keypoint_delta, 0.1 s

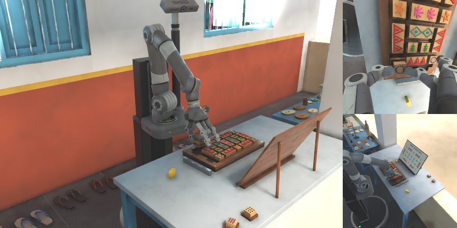R 124 695 1418, 15 97 -18, 63 -23 -74, 24, tips 0 -25 158, 30 101 174, 0 22 160, -30 95 176. Base. Camera 1652, -1 36 93, 100 2 0

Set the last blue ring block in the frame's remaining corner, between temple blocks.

R499502500511497491493504513t500505498i500498501m500492496r500499500 B500500500
